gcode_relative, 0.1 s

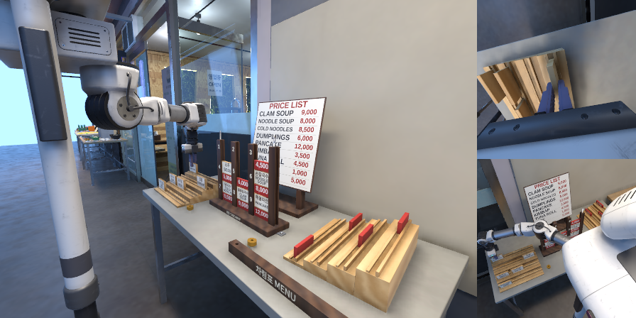R 696 508 124, 1 1 -100, 100 0 1, 9. Base. Camera 131 -670 391, 60 78 -18, 79 -61 -1

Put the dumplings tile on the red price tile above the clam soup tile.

G91 G1 X1.2 Y-7.3 Z19.9 A0.0 B0.0 C0.0 S0.1
